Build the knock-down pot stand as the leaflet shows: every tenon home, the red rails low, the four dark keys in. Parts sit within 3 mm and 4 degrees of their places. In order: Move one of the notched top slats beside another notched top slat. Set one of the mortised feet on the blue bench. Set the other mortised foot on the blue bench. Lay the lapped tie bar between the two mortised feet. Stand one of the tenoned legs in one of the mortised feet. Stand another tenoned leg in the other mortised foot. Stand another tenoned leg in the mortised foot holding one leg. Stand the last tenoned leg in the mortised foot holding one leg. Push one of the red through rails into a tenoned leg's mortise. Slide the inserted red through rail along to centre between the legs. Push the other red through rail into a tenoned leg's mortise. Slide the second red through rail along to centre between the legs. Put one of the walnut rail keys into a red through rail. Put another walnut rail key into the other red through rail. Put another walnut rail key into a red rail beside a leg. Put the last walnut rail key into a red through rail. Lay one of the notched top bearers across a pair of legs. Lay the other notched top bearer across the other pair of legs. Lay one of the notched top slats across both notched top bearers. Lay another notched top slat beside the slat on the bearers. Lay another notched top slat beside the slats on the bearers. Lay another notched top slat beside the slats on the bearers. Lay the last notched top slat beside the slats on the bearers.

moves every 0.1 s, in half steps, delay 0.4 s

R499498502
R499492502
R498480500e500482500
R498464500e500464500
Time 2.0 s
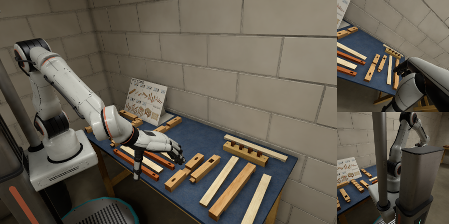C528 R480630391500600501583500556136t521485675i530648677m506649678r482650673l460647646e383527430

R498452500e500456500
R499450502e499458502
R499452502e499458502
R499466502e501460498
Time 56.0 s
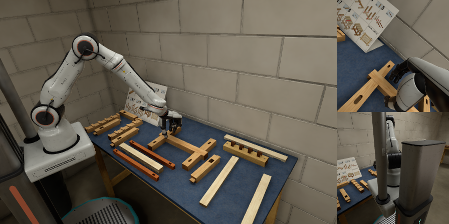C528 R484676514495600499550504587052t521530676i534603678m509603677r486557594l470555585e414529468

R405494551502468510500
R405494551500468510500
R407494549500470508500
R407494549502470508500
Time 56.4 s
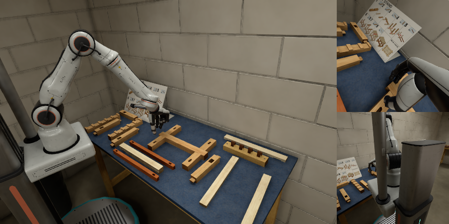C528 R464675525491599496528506596052t521530676i534603678m509603677r486557594l470555585e409526473

R403494550502468510500
R405494549502470510500
R404494547502470508500
R404494545502470508500
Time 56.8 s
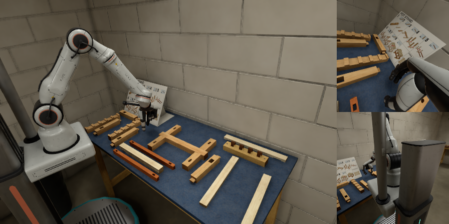C528 R444674536487599493505508600052t521530676i534603678m509603677r486557594l470555585e404524479

R404492545502470508500
R404492545502468508500
R403492543504470507500
R403494541504470507500
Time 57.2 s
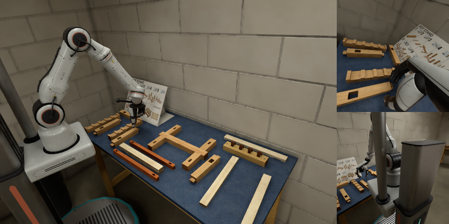C528 R423672547484598489481507598052t521530676i534603678m509603677r486557594l470555585e398523486

R403494541502470508500
R401494542502470508500
R408498538504472507500
R413502533504474507500
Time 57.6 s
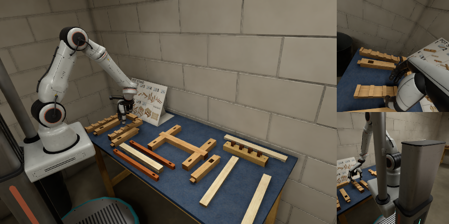C528 R403671557483597486459506591052t521530676i534603678m509603677r486557594l470555585e392524493

R421506531503478505500
R434514524503482505500
R453528517503486505500
R473538508503492503500
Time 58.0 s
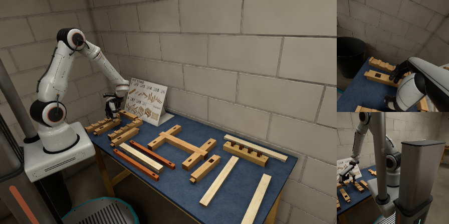C528 R382670566483597482439504579052t521530676i534603678m509603677r486557594l470555585e385525501

R490542502
R498534499
hold
hold
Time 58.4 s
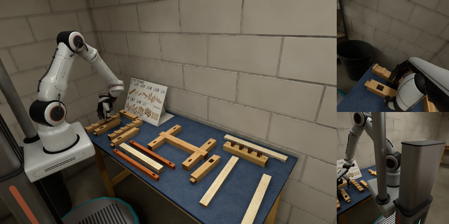C528 R367674571483597480428501569052t521530676i534603678m509603677r486557594l470555585e381530508

R500498498
hold
hold
hold
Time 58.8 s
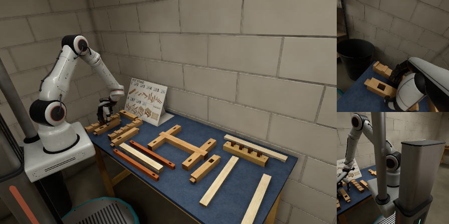C528 R366681572482597481427500568052t521530676i534603678m509603677r486557594l470555585e382534513

R501498498
hold
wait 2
R501512496t500499500i500501500m500501500
R503526493t501507500i499497500m500497500r500500499l500501499
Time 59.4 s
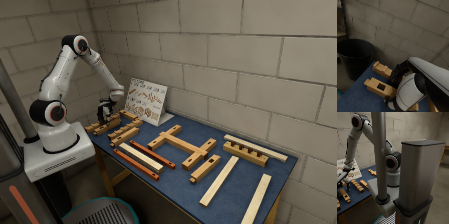C528 R366681572482597481427500569052t521530676i534603678m509603677r486557594l470555585e383534513

R501530496t500501500i500499500m500498500r500499500l500501500
R501524498t500507499i500497499m500497499r500500499l500500499
R499520496t501518497i499491499m500491498r500500496l501500497
R499514496t500502500i500499500m500499500r499500500l501500500
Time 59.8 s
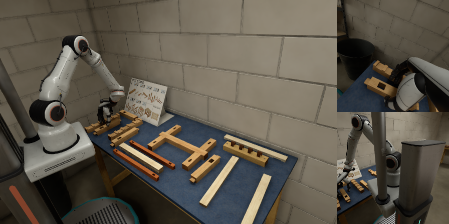C528 R366683571482597481427500568053t521529676i534603678m509604677r486557594l470555585e383535513

R500508498t500493501i500502501m500503501r500500502
Rt499488502i501505501m500505502
Rt500494501i500502501m500502501l500500501
hold
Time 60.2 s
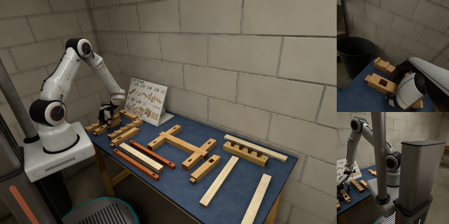C528 R367689571482597481427500569033t522543675i533597677m509597676r486557591l470556582e385539516

Rt500504500i500497500m500497500
Rt500510500i500491500m500491500
Rt500513500i500487500m500488500
Rt500504500i500496500m500497500
Rt501506498i499498498m500499498r500500498l500500499
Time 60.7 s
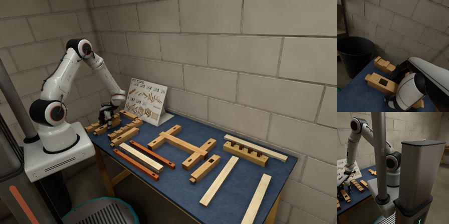C528 R367689571482597481427500569049t521531677i533601678m509601678r486557594l470556585e385539517

Rt502521493i498492496m499493495r500500496l501500496
Rt503533488i498485495m499485494r500500496
Rm499485494r500500496l501501496
Rt503532489i498481495m499482494r500500496l501501496
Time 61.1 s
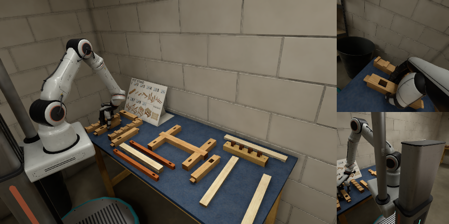C528 R367689571482597481427500569033t521539677i534593679m509594679r486557594l470556585e385539517

Rr500500496
Rr500501496l500501497
Rr500501496l500501497
hold
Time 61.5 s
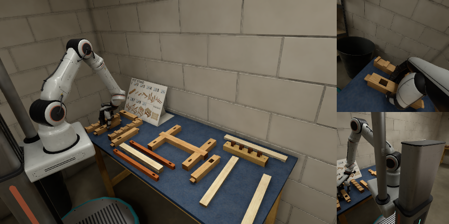C528 R367690571482597481427500569030t522543675i533594678m509594677r486557589l470556581e385539517

R500492498t503533488m500484493r499501497l500501497
R500472498
R503450495502500500500r499502498l500501498
R524438488505506497500
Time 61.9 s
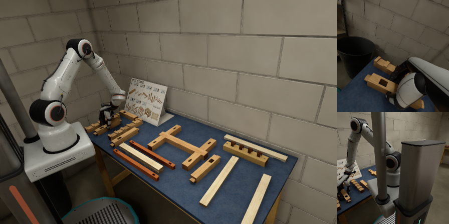C528 R367690571482597481427500569030t522542676i533593678m509593677r486558584l470558576e385539517

R548436478508514492500
R569440469511518487500r500502498
R578448463514522482500
R583456460514524482500
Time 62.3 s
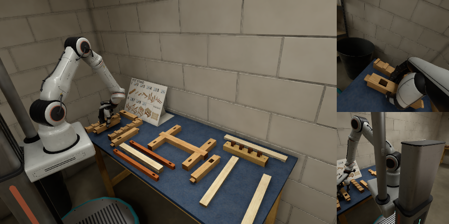C528 R367684571482597482427500569030t522542676i533593678m509593677r486559581l469559573e384536514

R585460458514522480500
R586464457513522478500
R584468456511524477500
R586474455509524477500
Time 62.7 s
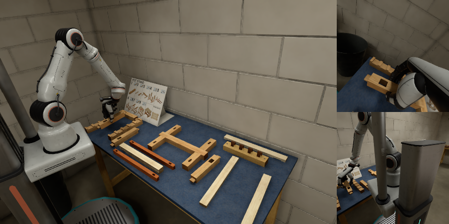C528 R381672566489599493437499578030t522542676i533593678m510593677r486561579l469559572e384523499

R586480453509524475500
R585484451507524476500
R585486451505524476500
R585490451504522474500
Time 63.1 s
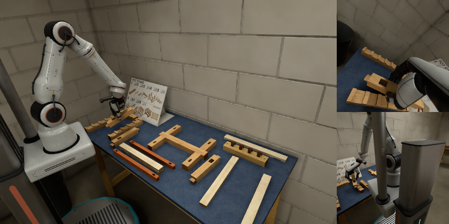C528 R400664558503600504452498588030t522542676i533593678m510593677r486561579l469559572e382515484

R583494450502522475500
R586494447500522475500
R586494447498522476500
R584492447499524478500
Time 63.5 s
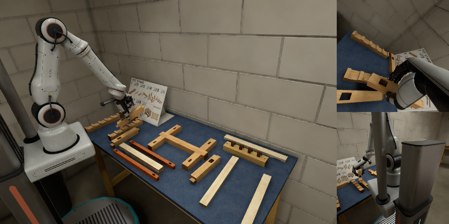C528 R420661548521597509468498595030t522542676i533593678m510593677r486561579l469559572e380511474

R582492446497522478500
R581492444496522476500
R581492442496522476500
R580492438497522478500
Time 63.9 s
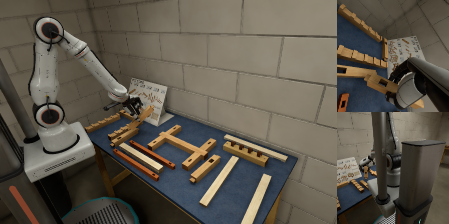C528 R439659537538592506484500599030t522542676i533593678m510593677r486561579l469559572e380510470

R578490437495522479500
R575490435495524477500
R573490434494524475500
R572492430494524473500
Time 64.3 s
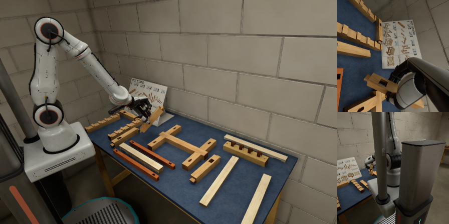C528 R457658525552586497501502600030t522542676i533593678m510593677r486561579l469559572e382511468

R567494429492524473500
R565494427490524474500
R561494428490524474500
R558496431489526472500
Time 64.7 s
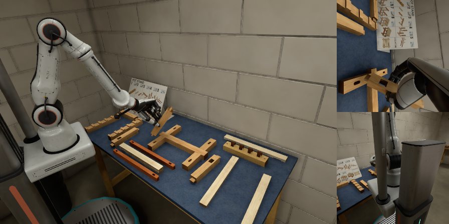C528 R474656511563577486518503598030t522542676i533593678m510593677r486561579l469559572e386512466

R554496432487526472500
R552498432486524475500
R550498435486524475500
R545500438486524477500
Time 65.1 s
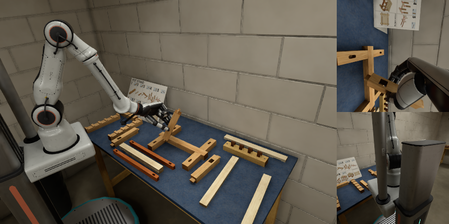C528 R489654494571564471536503593030t522542676i533593678m510593677r486561579l469559572e393515466

R540500443487522478500
R535502449487520478500
R530508454489518480500
R522518464490514486500
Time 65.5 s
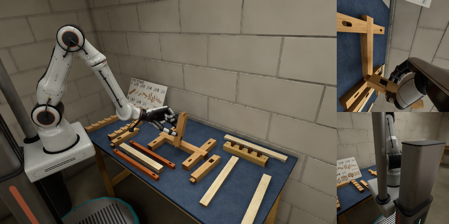C528 R501653479574547453553502585030t522542676i533593678m510593677r486561579l469559572e403521468

R515528476493510489500
R507534488496506493500
R501534498
R498522500
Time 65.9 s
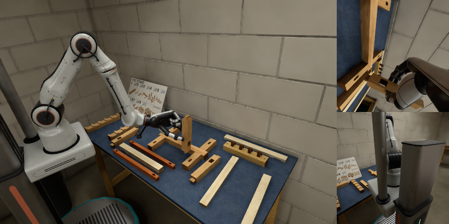C528 R509653466572532439565500576030t522542676i533593678m510593677r486561579l469559572e413529470

R498506500
hold
hold
hold
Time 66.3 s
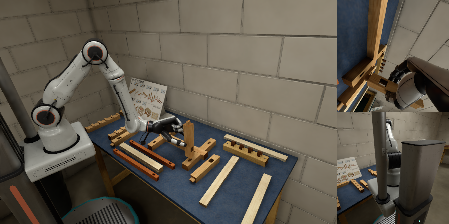C528 R511660463570527434569499573030t522542676i533593678m510593677r486561579l469559572e421537473

hold
R496502501
R494506501500498498500
R494508501500496498500
R496506499
R498506499
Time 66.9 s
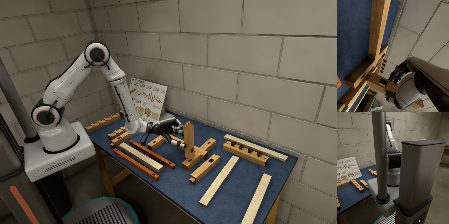C528 R511661463570527434569499573030t522542676i533593678m510593677r486561579l469559572e422538473

R498506500
R498508500
R498508499
R500508498
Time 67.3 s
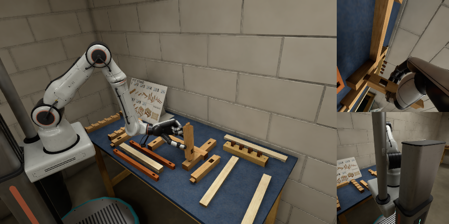C528 R511663463572526435567499574030t522542676i533593678m510593677r486561579l469559572e423540473

R500508498
R498510500
R498510500
R498508499
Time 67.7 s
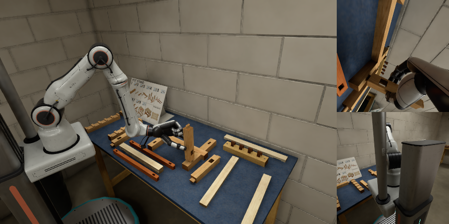C528 R511665463572526435567499574030t522542676i533593678m510593677r486561579l469559572e425542473

R498508499
hold
hold
Rt503531489i499484495m499485494
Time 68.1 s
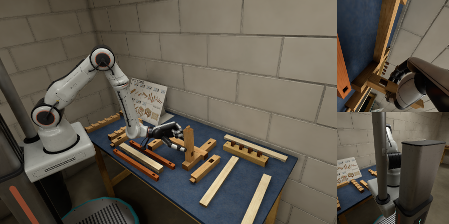C528 R511668463572526435567499574030t522542676i533593678m510593677r486561579l469559572e426544474

Rt501515496i499492498m499493498
R500504498t501500500i499500500m501500500
R500502498t500499500i500501500m500501500
Rt500499500i500502500m500502500
R500500498500500500500t501499500i500502500m500502500
Rt501498500i500503500m500503500
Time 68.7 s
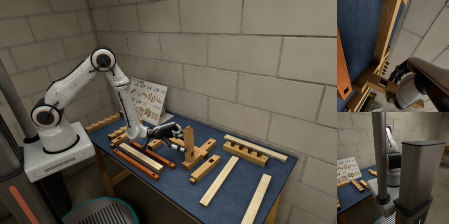C528 R511668463572526435567498574031t520541676i533593678m509593677r486561579l469559572e427545474

Rt501493500i500507500m500506500r500499502l501497503
Rt501493500i501505500r500497509l501497508
Rr500498506l500499506
Rt500499500l500499504
Rr500498505l500500502
